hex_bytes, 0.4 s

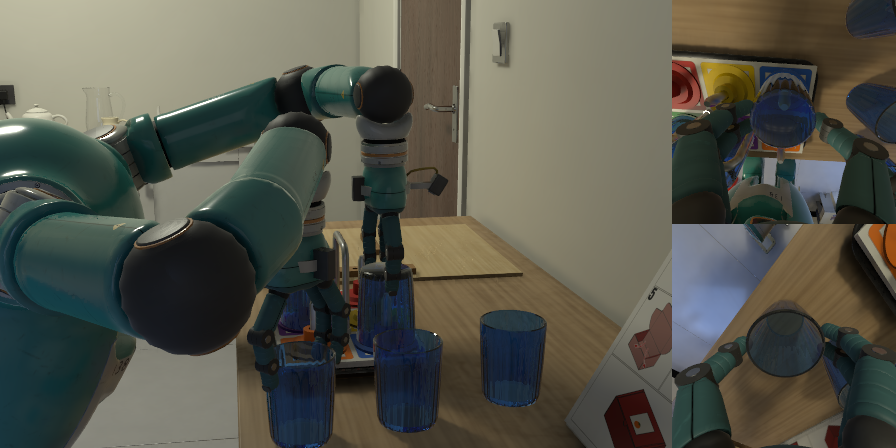R -45 346 834, -1 100 0, 61 1 80, 77, tips 0 -46 146, 12 48 147, -12 48 146. L 61 308 1038, 1 100 1, 14 1 -99, 62, tips 0 40 145, 12 -40 146, -12 -39 146. Base. Camera 436, 0 22 97, 100 1 0

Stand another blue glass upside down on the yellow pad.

7FF7FE81F8008008007328008068018007CF7F98007AE7FF8058027F28008008007648009498428006E68288006ED828800800800
